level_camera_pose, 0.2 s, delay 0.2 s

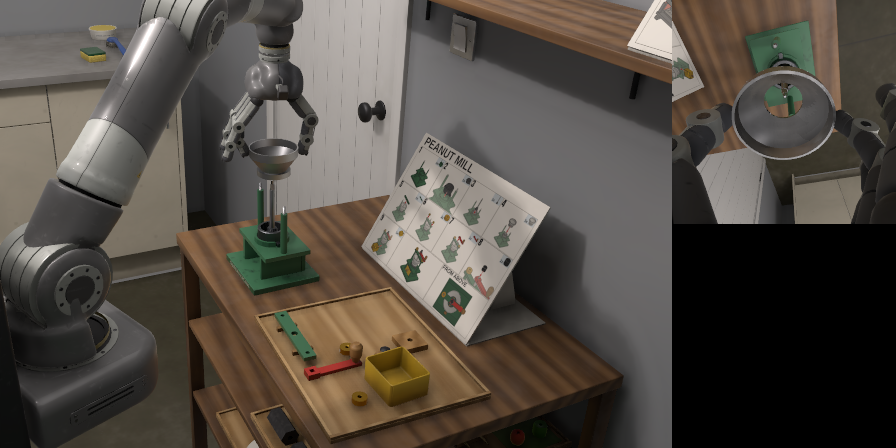R -105 563 1467, -1 100 0, -98 -1 -19, 94, tips 0 -60 176, 30 95 176, 0 57 178, -30 95 176. Camera 855, 2 45 89, 100 -4 0
R474641617499600500402499481094t500500500i500500500m500500500r500500500

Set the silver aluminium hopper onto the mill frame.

R473663618499600500402499479079t500529497i500500499m500456492r500500499
